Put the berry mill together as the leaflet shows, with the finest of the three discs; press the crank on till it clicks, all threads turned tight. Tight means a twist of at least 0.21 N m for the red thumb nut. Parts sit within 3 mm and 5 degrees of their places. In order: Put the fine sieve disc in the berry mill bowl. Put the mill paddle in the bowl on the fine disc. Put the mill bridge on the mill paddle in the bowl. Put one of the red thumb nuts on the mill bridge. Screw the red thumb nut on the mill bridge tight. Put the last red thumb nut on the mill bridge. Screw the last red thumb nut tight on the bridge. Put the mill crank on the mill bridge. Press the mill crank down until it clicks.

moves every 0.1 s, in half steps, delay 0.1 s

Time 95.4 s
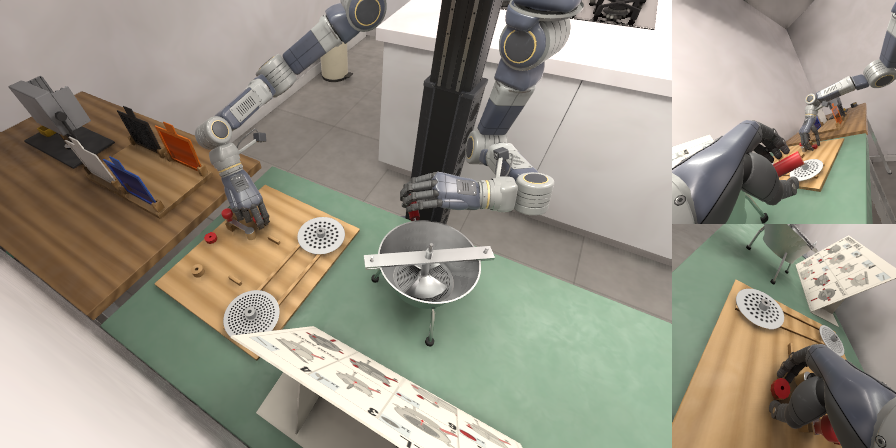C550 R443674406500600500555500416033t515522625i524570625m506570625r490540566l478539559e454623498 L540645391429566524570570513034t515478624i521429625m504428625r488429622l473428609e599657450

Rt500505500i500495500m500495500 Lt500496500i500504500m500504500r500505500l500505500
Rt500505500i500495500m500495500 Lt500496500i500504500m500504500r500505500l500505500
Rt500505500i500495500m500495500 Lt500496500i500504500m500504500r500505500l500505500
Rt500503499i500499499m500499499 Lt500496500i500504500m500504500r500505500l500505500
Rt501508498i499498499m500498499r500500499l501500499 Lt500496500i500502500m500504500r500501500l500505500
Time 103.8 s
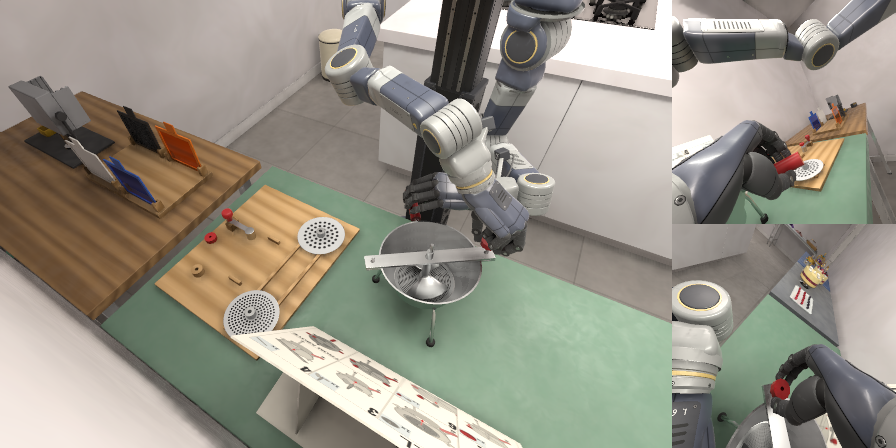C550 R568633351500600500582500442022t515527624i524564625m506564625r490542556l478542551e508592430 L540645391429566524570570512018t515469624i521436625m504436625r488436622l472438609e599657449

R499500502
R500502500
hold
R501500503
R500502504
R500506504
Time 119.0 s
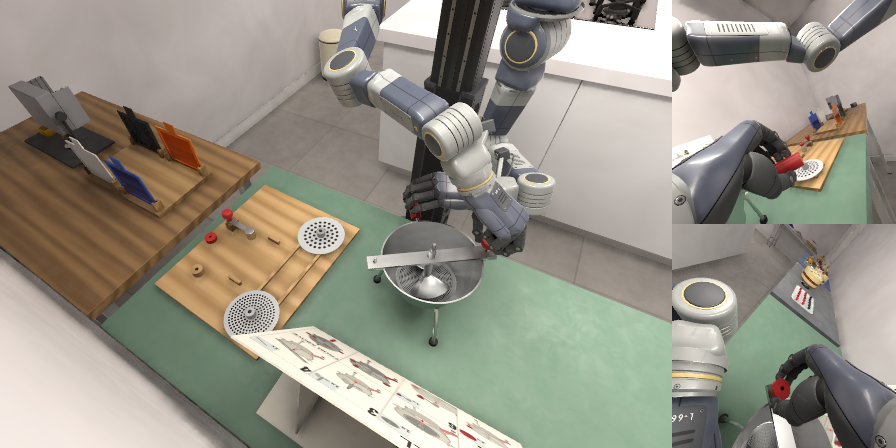C550 R570636352500600500582500442022t515527624i524564625m506563625r490543556l478542551e507593431 L540645391429566524570570512018t515469624i521437625m504436625r488437622l472439609e599657449

hold
R498498503
R498490503
R501486503
R501484503
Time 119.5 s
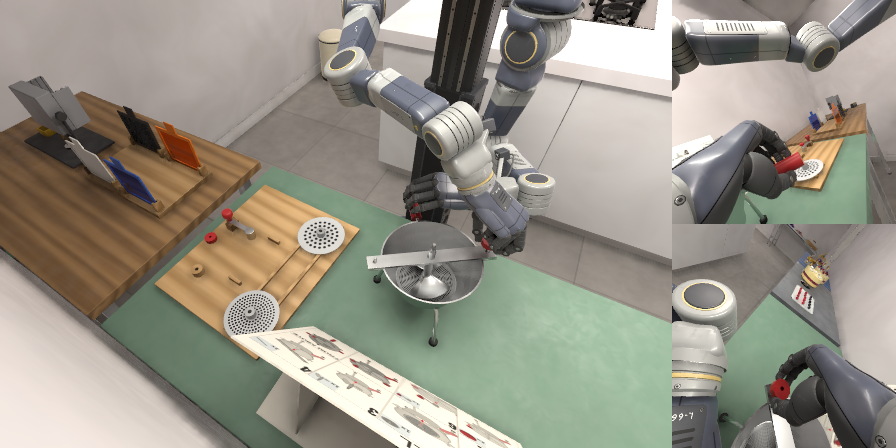C550 R570635352500600500582500442022t516527624i524564625m506563625r490543556l478542551e507593431 L540645391429566524570570512018t515469624i521437625m504436625r488437622l473439609e599657449

R500490504
hold
hold
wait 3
R500500500
R499502497
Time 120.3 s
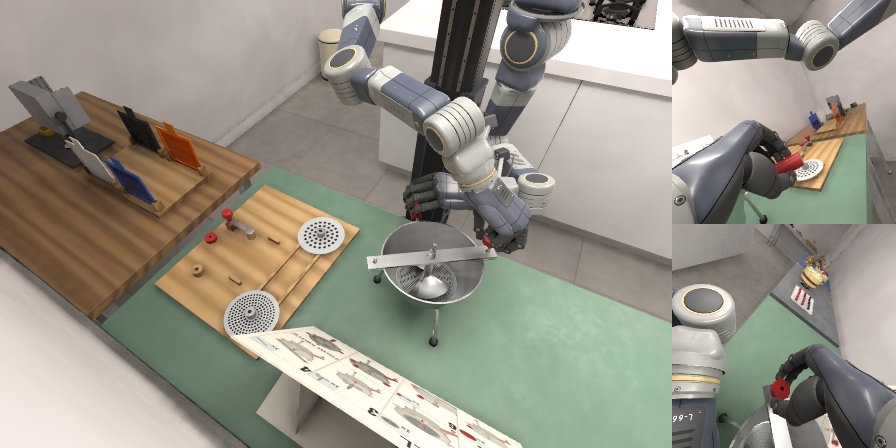C550 R570633352500600500582500442022t516527624i524564625m506563625r490543556l478542551e507592430 L540645391429566524570570512018t515469624i521437625m504436625r488437622l472439609e599657449

R501502498
hold
R501502503
R500506504
R500508504
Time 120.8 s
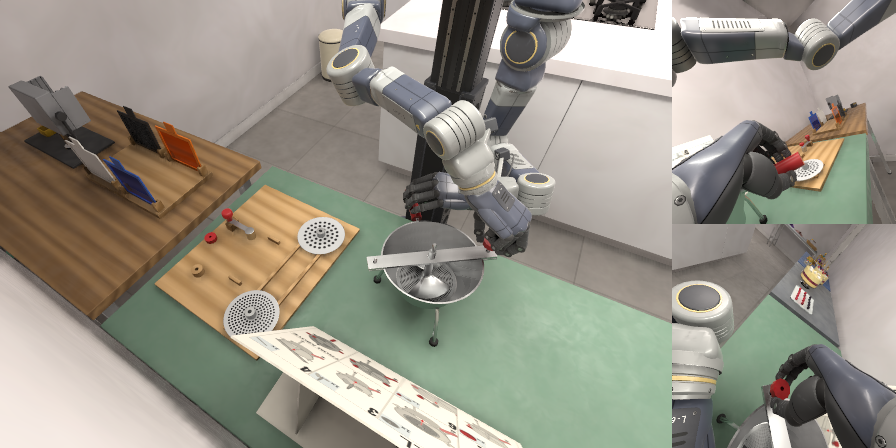C550 R570635351500600500582500442022t516527624i524564625m506563625r490543556l478542551e509592430 L540645391429566524570570512018t515469624i521437625m504436625r488437622l473439609e599657449

R498508503
R499508502
R501506503
R500506504
hold
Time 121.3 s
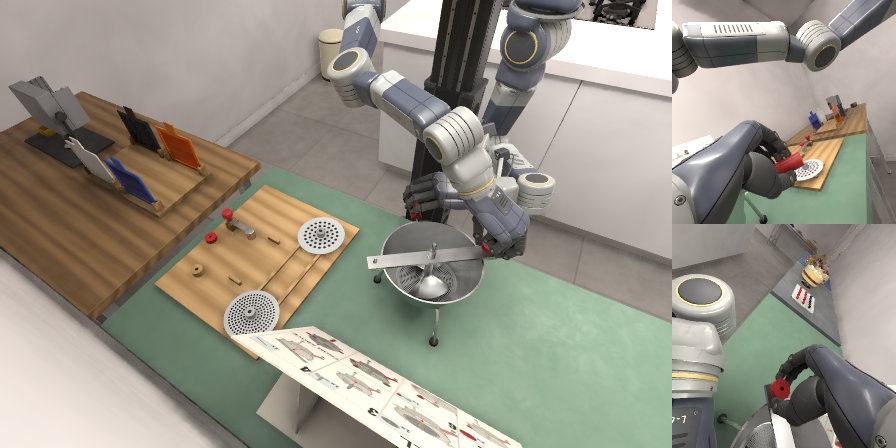C550 R570637351500600500582500442022t516527624i524564625m506563625r490543556l478542551e509593430 L540645391429566524570570512018t515469624i521437625m504436625r488437622l473439609e599657449

R498498503
Lt500489497i500506499r500502500l499501500
R498498503500506500500
R498498503500534500500
R500498504500564500500
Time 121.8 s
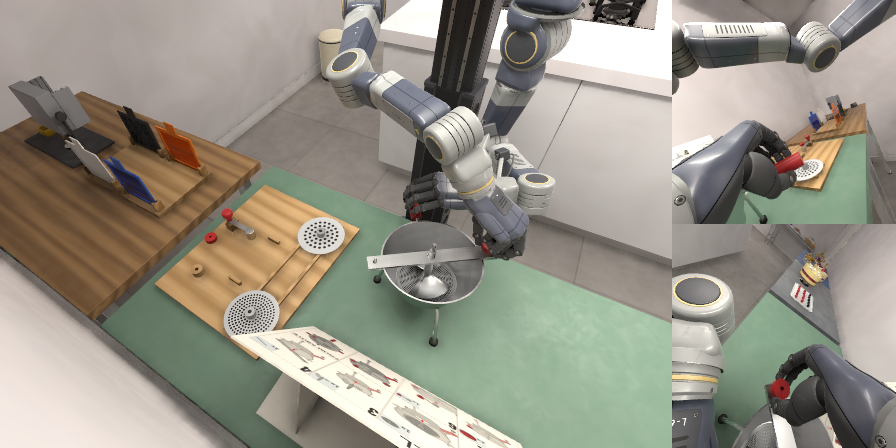C550 R570637351500600500575500434022t516527624i524564625m506563625r490543556l478542551e506594431 L540645391429566524570570512018t515469624i521436626m504436625r487437622l472439609e599657449

R500500504500578500500e483502504
R501498503498582499500t500512497e511518502
R501498503500588500500e536520499
R501498503500596500500
R501498503500600500500
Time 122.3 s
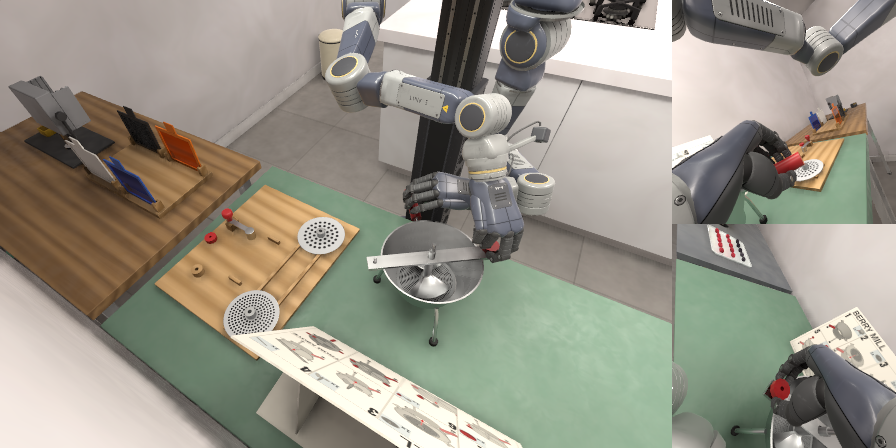C550 R570637351500600501514501401022t515527624i524564625m506563625r490543556l478542551e507596431 L540645391429566524570570512018t515469624i521436626m504436625r487437623l472439609e599657449

R501496503499592502500
R501498503499578502500
R501498503500548500500 Li500506498r500503499l500502500
R500498504500518500500
hold
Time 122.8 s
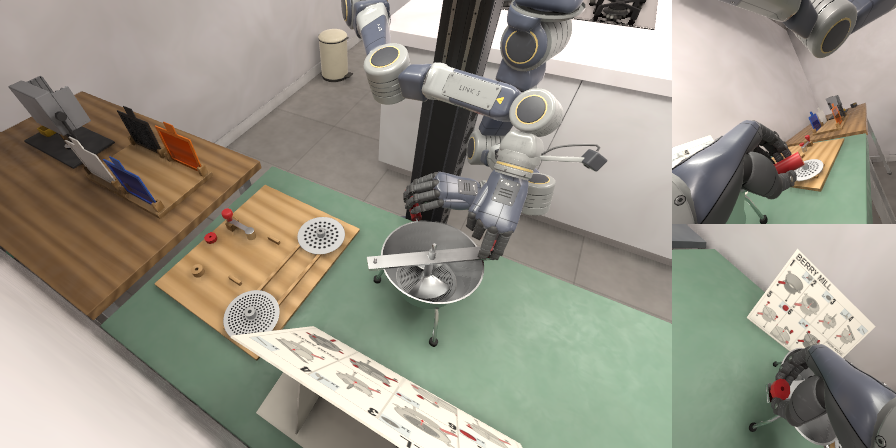C550 R570637351500600500450500413022t514527624i524564625m506564625r490543556l478542551e527592431 L541645391429566524570570512018t515469624i521437625m504436625r487437622l472439609e599657449

R498498503
R498498503500498500500t502509498i500495498m499496498
R501498503500494500500t500503500i500498500m500499500
R501500503500482500500t500499500i500501500m500501500
R500500504500450500500t500498500i499502500m501502500e439508495
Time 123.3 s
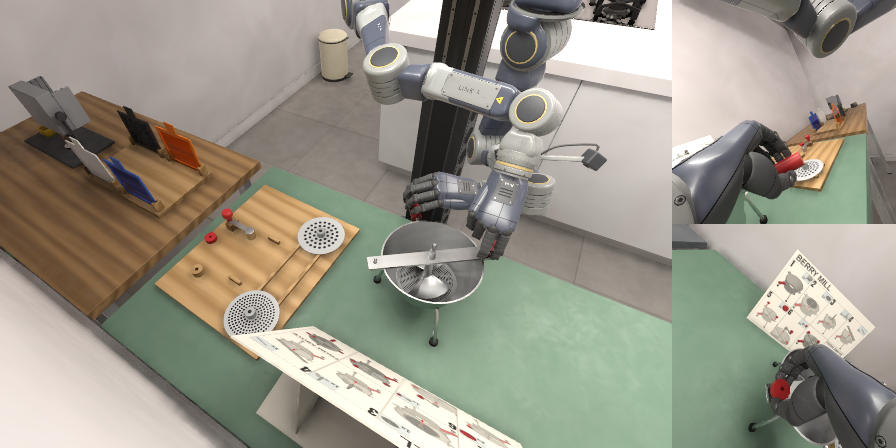C550 R570637351500600500453500412023t514526624i524565625m506564625r490543556l478542551e527592431 L540645391429566524570570512018t515469624i521437625m504436625r487437622l472439609e599657449

R498498503501418498500t500497500i500504500m500503500
R498498503501402498500m500503500
R498498503500400500500i500503500m500504500r500500501l500500501
R501498503498408499500r500500503l501498503e456508506
R501498503498414499500t501500500m500502500r500499503l500499503
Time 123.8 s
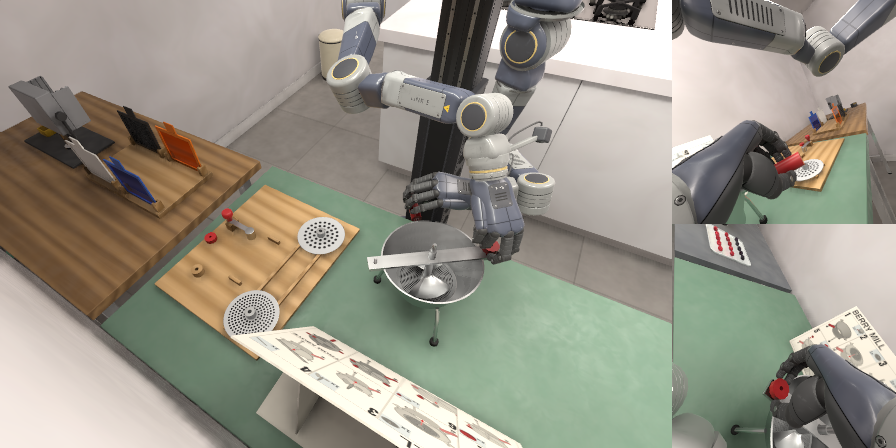C550 R570637351499600500530501405030t514523624i524569625m506569625r490543557l478542552e508597431 L540645391429566524570570512018t515469624i521437625m504436625r487437622l472439609e599657449

R499498502500418500500r500498507l501498505
R499498502501422498500l500499503
R501498503498444499500r500500504
R501498503498474499500r500500502l500500502
Rr500500502
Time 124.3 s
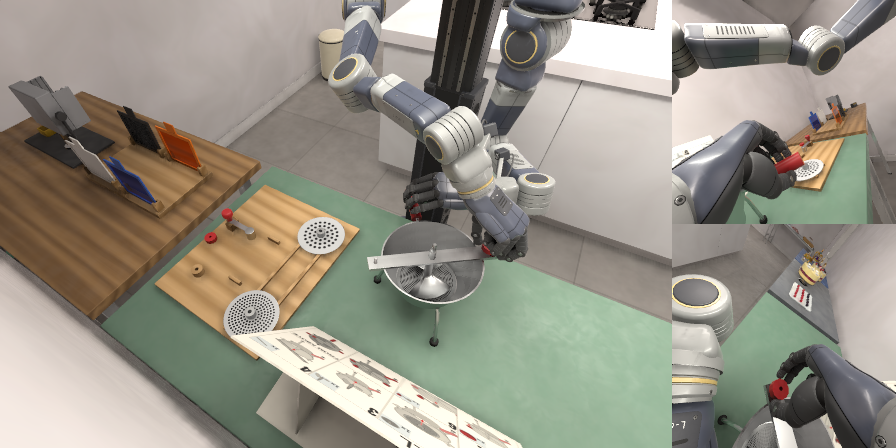C550 R570637351500600500581500441031t515523624i524570625m506570625r490541564l478539557e510597431 L540645391429566524570570512018t515469624i521436625m504436625r487437622l472439609e599657449

hold
R498500503l501500501
Rl501500501
R498500503
R498500503 Lm500502500l501502499
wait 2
Rt500501500m500499500
R500498504500502500500t500505500i500496500m500495500
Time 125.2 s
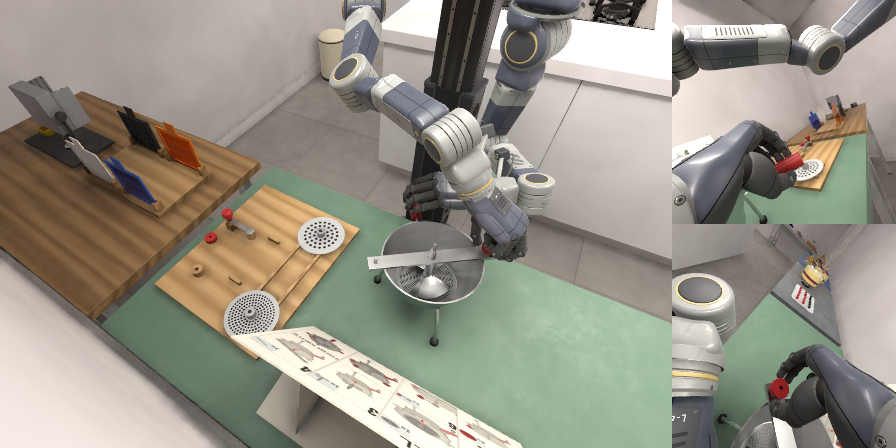C550 R570637351500600500582500442031t515523624i524570625m506570625r490541566l479539559e510597431 L540645391429566524570570512018t515469624i521436625m504436625r487437622l473439609e599657449

R499498506500506500500
R499500506500508500500t500505500i500496500m500495500
R500500504500506500500t500502500i500501500m500499500
R500500504499506502500t501504499i499497499m500497499
R500500504499512502500t501509498i499495499m500495498r500500497l500500498
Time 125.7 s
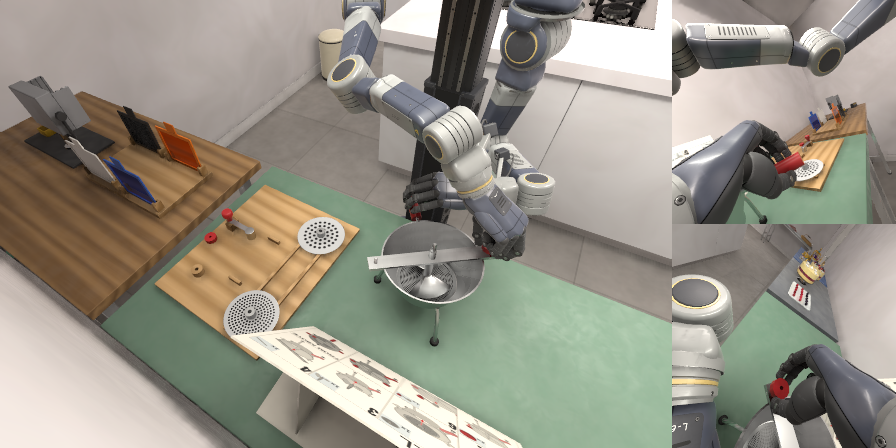C550 R570637351500600500578500438025t515527625i524568626m506566626r490541566l479539559e509597431 L540645391429566524570570512018t515469624i521436625m504436625r487437622l473439609e599657449

R500500504500538500500t501511497i499494499
R500500504500566500500t502508498i500495499r500500497l501500497e489522507
R500498504500584500500t502508498r500500497e515536507
R501498503500594500500t503508498i499494499m500495498l501501498
R501498503500598500500t503510497r500500497l500500498
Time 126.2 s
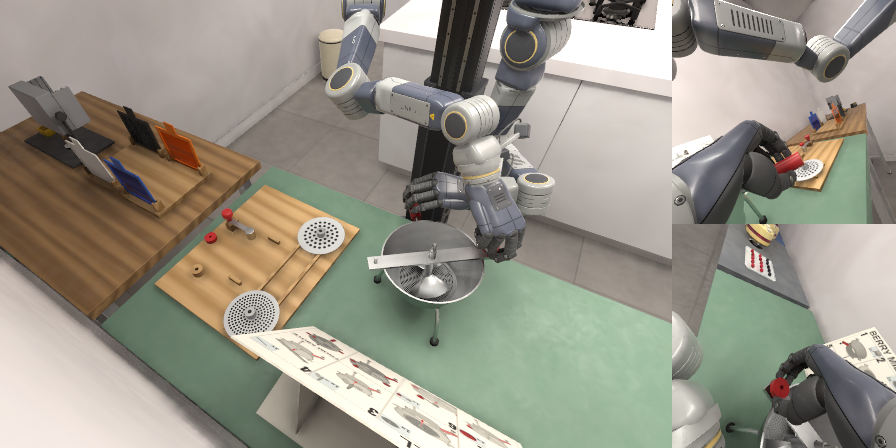C550 R570637352500600500536500407022t514529624i524567625m506565625r490540562l479540556e508602433 L540645391429566524570570512018t516469624i521436625m504436625r487437622l473439609e599657449

R500498500500600500500t503511497i499493498m500494498r500500497l500500498
R500498500500594500500t503512497i499493498l500500498
R501498503499582502500t503513497r500501497l500501498
R500496504499556502500i499495499m500496499l500501498
R500496504499526502500 Lm500503499l500501500
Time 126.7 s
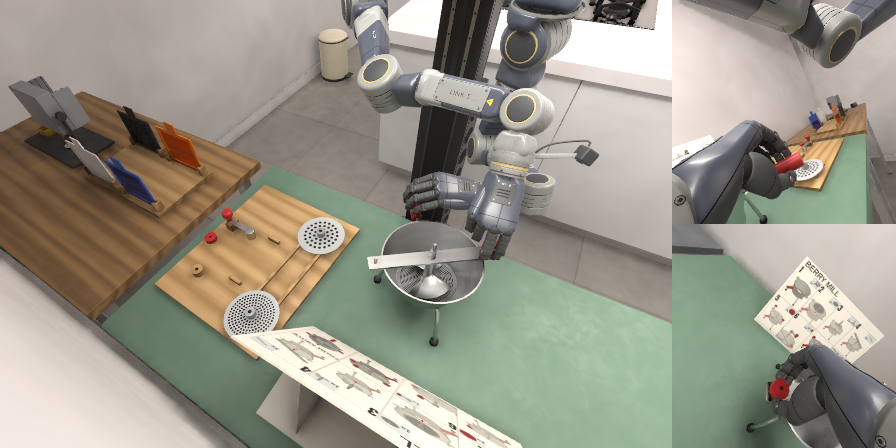C550 R570637352500600500453500412022t514528624i524566625m506564625r490541558l479541552e527597431 L541645391429566524570570512018t515469624i521436625m504436625r487437622l473439609e599657449

Rt503511498r500501499l500501499
Rt503509498i499495499m500497499l500501499
Rr499501499
Rr499501499
Rt503509498
R501496503
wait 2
R501496503500494500500t503506499i499497499m500497499
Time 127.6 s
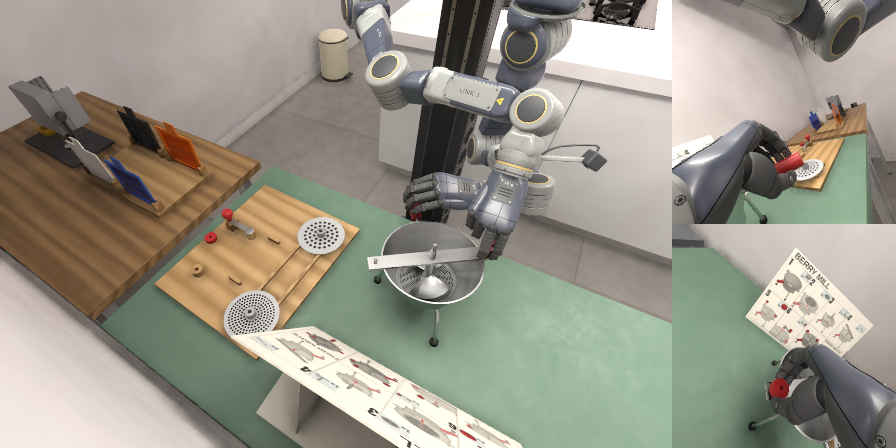C550 R570637352499600500450500413022t514528624i524566626m507565625r490542556l478542551e529596432 L540645391429566524570570512018t515469624i521436625m504436625r487437622l472439609e599657449

R501496503500482500500t501502500i500499500m500499500
R501498503501450498500t500499500i500501500m500501500
R501498503501418498500t499498500i500502500m500503500
R500498504498402499500t500497500i500504500m500504500e417528505
R500498504498400499500t500497500i500504500m500504500
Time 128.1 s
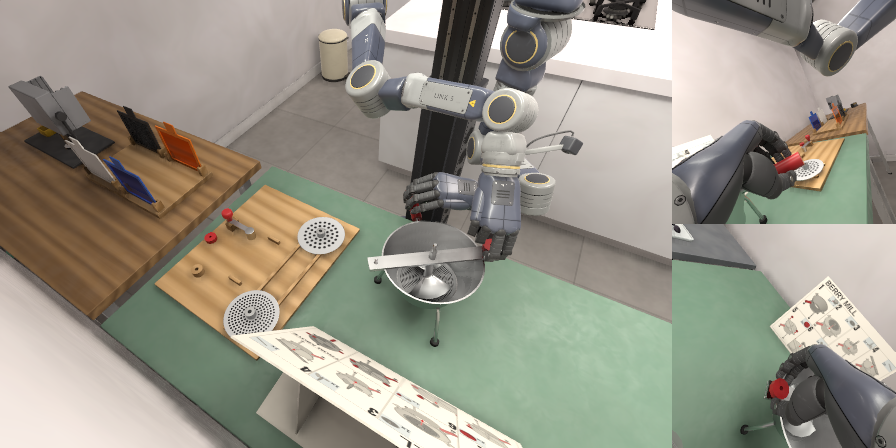C550 R570637351500600500494500400027t515526625i524568626m507567626r490542556l478542551e518601432 L540645391429566524570570512018t515469624i521436625m504437625r487437622l472439609e599657449

R498500503500406500500t500497500i500502500
R499500502500412500500t500499500m500502500r500498502l500499501e481494500
R499500502500416500500r500498506l501498505
R499498502500422500500r500500505l500499504
R500498504500446500500r500500503l501498504
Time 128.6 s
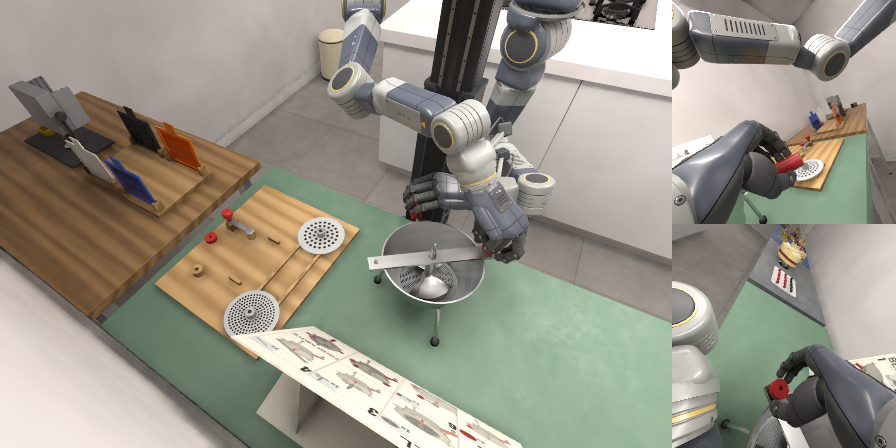C550 R570637351500600500571500429032t514523625i524571626m507570626r490540560l478540554e509602432 L540645391429566524570570512018t515469624i521436625m504437625r487437622l472439609e599657450

R500498504498476499500r500500502l501498503
Rr500500502l501499503
Ri499499500r500500502
Rr500500502
Rr500500502l500500502
Rr500500502
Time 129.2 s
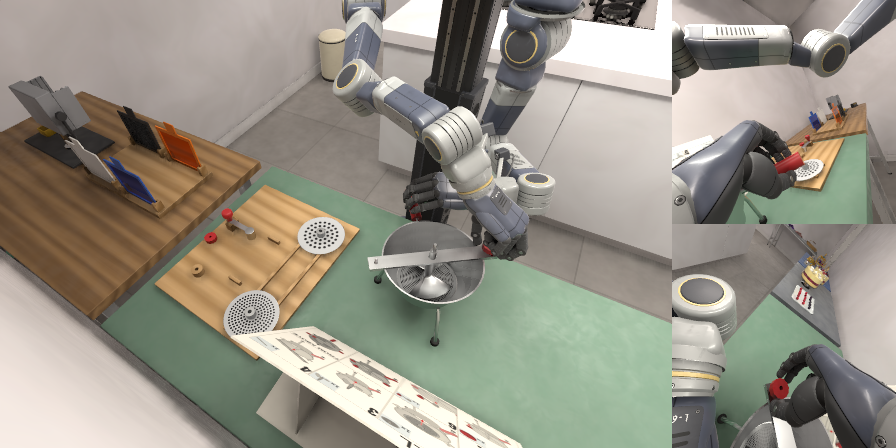C550 R570637351500600500582500442032t515523625i523570626m507570626r490541564l479539558e512600432 L540645391429566524570570512018t515469624i521436625m504437625r487437622l472439609e599657450

R500500504
Rr500499501
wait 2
R500498504500504500500t500506500i500494500m500494500
R501498506500506500500
R501500506500506500500t500506500i500494500m500494500 Lt501489497m500503498r501503499l499501500
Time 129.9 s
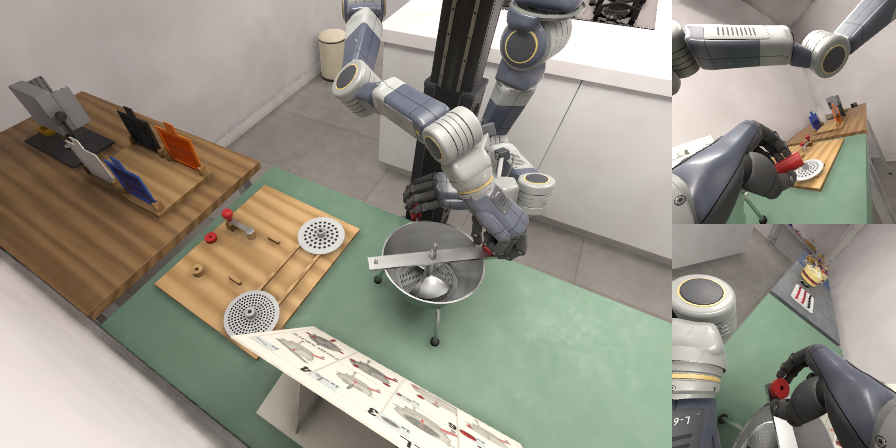C550 R570637352500600500581500441027t515526625i523567626m507568626r490540566l479539560e511600432 L540645391429566524570570512018t515469624i521436625m504437625r487437622l472439609e599657450

R500498504500508500500t501502499i500498499m500498499
R498498503500508500500t501507498i500496499m500497498r500500499l500500499
R498500503500512500500t502512496i499494498m499494497r500500497l501500497
R500500504500540500500t502515496i499493498m499493497e497528508
R500498504500572500500r500500497e512550515
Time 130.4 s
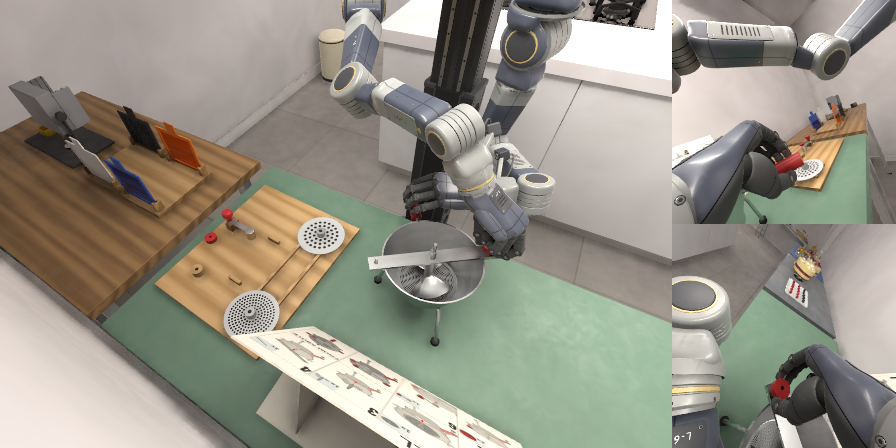C550 R570637352500600500573500432023t514528624i524565626m506566625r490540564l479539558e510601432 L540645391429566524570570512018t516469624i521436625m504436625r488437622l472439609e599657450

R498498503500590500500t502513497r500500497l501501497
R499498502500598500500i499493498
R501498503500600500500r500500497
R499498502499598502500m500493498r500501497l500500498
R499498502499590502500
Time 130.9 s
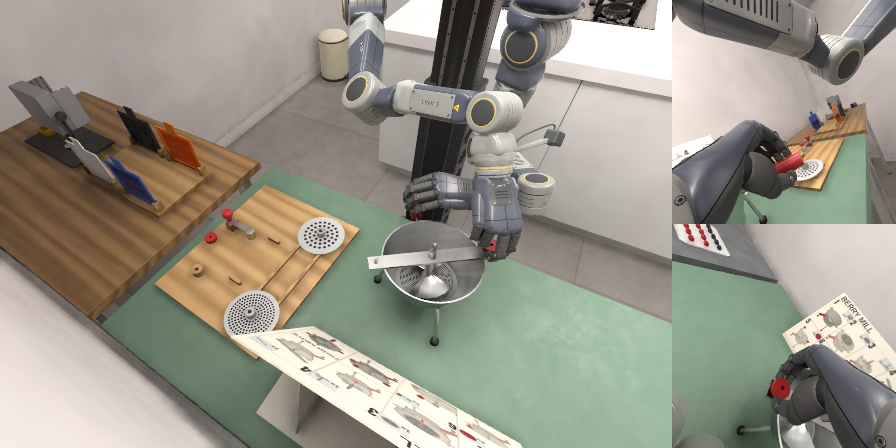C550 R570637352500600500496500400022t514528624i524565625m506566625r490540560l479540555e516608434 L540645391429566524570570512018t516469624i521436625m504436625r488437622l472439609e599657449

R498498503500580500500r500501497l500500498
R498496503498550499500
R498496503499520502500
Rr500501499l500501499 Lt500489497r500503499l500502500
R498498503500500500500
